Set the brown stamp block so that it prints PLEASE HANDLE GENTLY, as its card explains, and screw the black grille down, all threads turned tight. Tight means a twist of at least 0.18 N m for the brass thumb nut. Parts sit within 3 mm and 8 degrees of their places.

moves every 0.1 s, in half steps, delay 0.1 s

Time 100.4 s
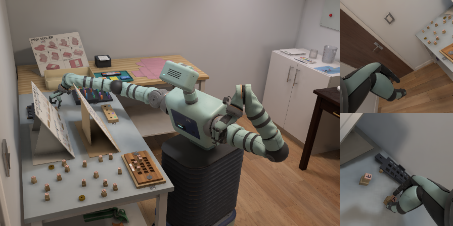C526 R339734733500600500401500485011t512523605i513556606m505537562e434698738 L556666535499600500574501568010t513477605i513444606m506464562e619680547

hold
hold
R503496500
R504496498
R504496498
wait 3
Re499492499
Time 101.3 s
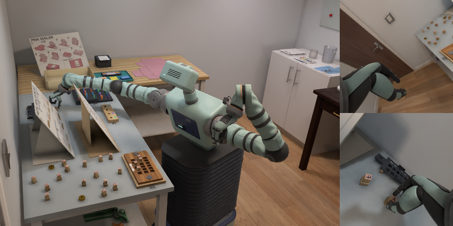C526 R339734732500600500401500485011t512523605i513556606m505537562e434698738 L556666535499600500574501568010t513477605i513444606m506464562e619680547

R503496500e500476500
Re500468500
Re501466501
Re498470496
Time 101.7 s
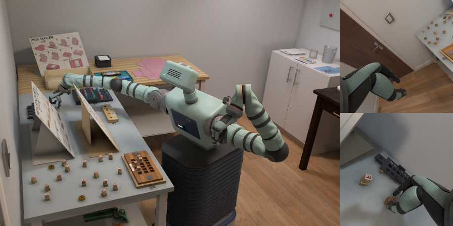C526 R339734732500600500401500485011t512523605i513556606m505537562e435693738 L556666535499600500574501568010t513477605i513444606m506464562e619680547

Re500462494
Re501470496
Re500480494
Re497482494
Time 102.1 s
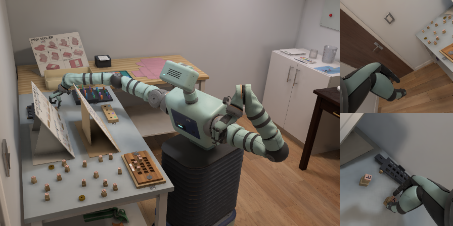C526 R339734732500600500401500485011t512523605i513556606m505537562e435688738 L557666535499600500574501568010t513477605i513444606m506464562e619680548

Re498480493
Re498480493
Re498478493
Re498478493
Re498478493
Re498480493
Re498478493
R504496501t500506500i500493500e491430468 Le497500500
R504496504
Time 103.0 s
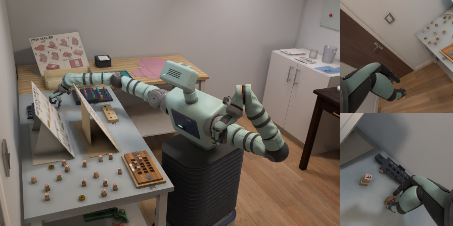C526 R339734732500600500401500485011t512523605i513556606m505537562e435688738 L556666535499600500574501568010t513477605i513444606m506464562e619680547

R507490525500504503500t501506500i501492500
Rt500506499i501492499
Rt500506500i501493499
Rt500505500
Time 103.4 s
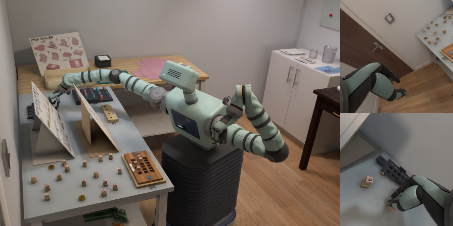C526 R339734732499600500401499484000t513530605i514547606m505537562e434679735 L556666534499600500573500568010t513477605i513444606m506464562e619680547

Rt500505500
Rt500503499i500497499
Rt501506497i501495498m500500498
Rt500507498i501493498m500500497
